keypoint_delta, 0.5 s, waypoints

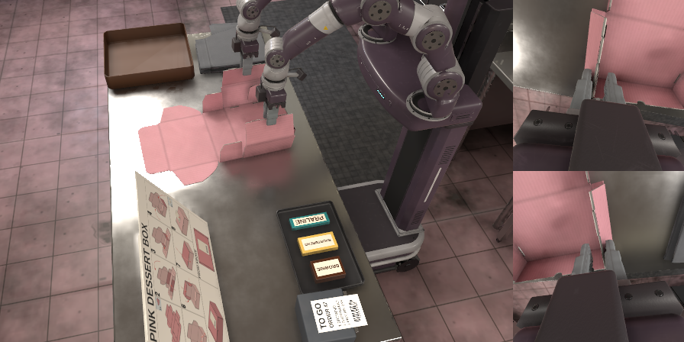R -26 931 1247, -5 100 0, -29 -1 96, 22. L 49 932 1014, -5 100 -2, -28 0 96, 22. Base. Camera 1086, 1 76 65, 100 -1 0

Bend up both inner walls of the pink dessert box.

R501495501500500499500500499 L500495499502499497499500506 B500500500
